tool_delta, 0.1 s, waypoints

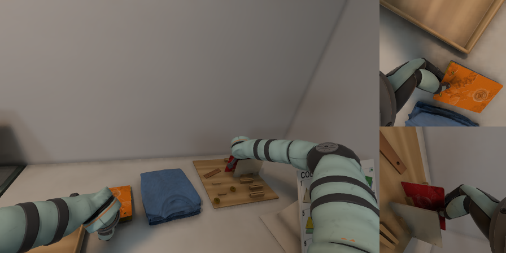R 315 444 670, 62 74 26, -32 -7 94, 0, tips 13 34 104, 17 44 105, 3 44 105. L -166 518 352, -5 51 86, -4 -86 51, 0, tips 12 -33 104, 17 -43 105, 4 -42 106. Base. Head -40 15. Camera 546, 6 43 90, 99 -15 0

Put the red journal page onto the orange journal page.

R489502486t502513494i500491497m501495497 L500500500506499499500t500499500i500501500m500501500 B500500500 E500500
